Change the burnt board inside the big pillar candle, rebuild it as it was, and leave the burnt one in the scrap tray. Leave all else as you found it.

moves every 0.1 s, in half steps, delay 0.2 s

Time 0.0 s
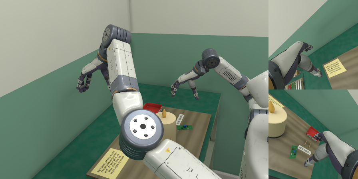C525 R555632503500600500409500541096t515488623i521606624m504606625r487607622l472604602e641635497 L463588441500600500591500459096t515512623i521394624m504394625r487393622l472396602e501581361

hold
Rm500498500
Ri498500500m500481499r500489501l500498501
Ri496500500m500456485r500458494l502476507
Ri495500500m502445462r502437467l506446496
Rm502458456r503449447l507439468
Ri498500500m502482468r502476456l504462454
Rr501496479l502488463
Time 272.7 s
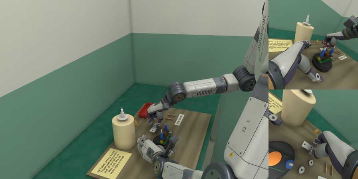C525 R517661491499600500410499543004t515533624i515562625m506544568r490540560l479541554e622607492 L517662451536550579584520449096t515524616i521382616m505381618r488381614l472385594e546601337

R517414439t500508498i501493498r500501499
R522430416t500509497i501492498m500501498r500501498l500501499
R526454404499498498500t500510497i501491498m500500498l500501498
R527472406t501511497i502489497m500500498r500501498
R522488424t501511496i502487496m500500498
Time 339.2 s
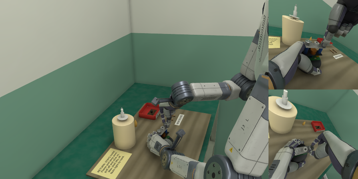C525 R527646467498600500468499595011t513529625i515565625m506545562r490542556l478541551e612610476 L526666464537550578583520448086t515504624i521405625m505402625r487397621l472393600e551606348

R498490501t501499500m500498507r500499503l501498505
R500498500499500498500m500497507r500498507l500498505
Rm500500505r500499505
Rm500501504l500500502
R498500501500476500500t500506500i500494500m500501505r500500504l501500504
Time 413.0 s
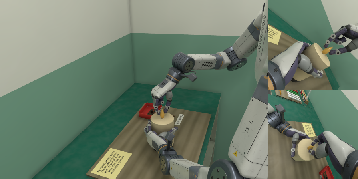C525 R523627462499600498406499465010t515530624i516566625m507545562r490543556l478543551e614591517 L522646461541501591591500459096t515516621i521392623m504396626r487395622l472390598e552605344

R508414509i500512500m500500506r500499504l501498503 L501500497t498510490i500487488m500490492r500489491l498493492
R520408523m500499505r500501503l501498503 L492498481t498501497i501497497l500498498
R531420537i499500500m500499504r500500502l501499503 L482498462t500497502i500503503
R543440551 L470498436t502498502i500503503
R548462555r500500502 L464498416
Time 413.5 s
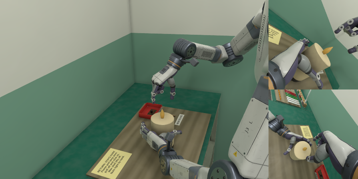C525 R526609465499600498406498465048t515504624i516590626m507544572r490542563l478539557e612585523 L522646459541501591591500459096t513535608i521371608m504373611r487373607l470378587e551604341

R541480547r500500501l500500501 L459492405
R528490532r500499501 L459486405
R513496516 L458480410
R504500507r500499501 L463476422
L473476444
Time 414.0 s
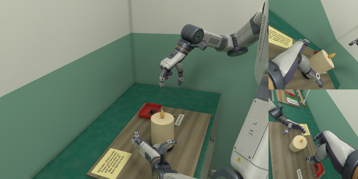C525 R535601475499600498406498465048t515504624i515589626m507544574r490541565l478539559e622578530 L513644438541501591591500459096t515534609i521373610m504373611r487373607l470377586e547597326

L483480463
L492488481
hold
hold
hold
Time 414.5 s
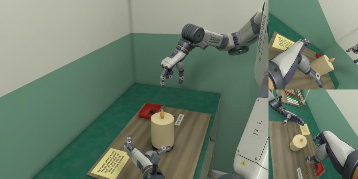C525 R535601476499600498406499465048t515504624i515589626m507544574r490540566l478539559e623578530 L507639427541501591591500459096t515534609i521373610m504373611r487373607l470377586e545592319

hold
hold
hold
hold
hold
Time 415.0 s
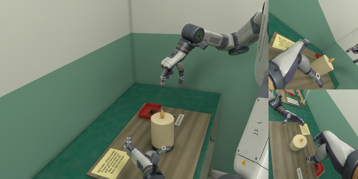C525 R535601476499600498406499465048t515504624i515589626m507544574r490540566l478539559e623578530 L507639427541501591591500459096t515534609i521373610m504373611r487373607l470377586e545592319

hold
hold
hold
hold
hold
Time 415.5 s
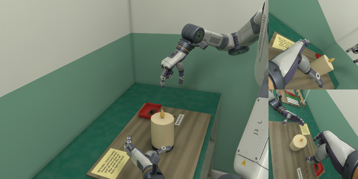C525 R535601476499600498406499465048t515504624i515589626m507544574r490540566l478539559e623578530 L507639427541501591591500459096t515534609i521373610m504373611r487373607l470377586e545592319

done
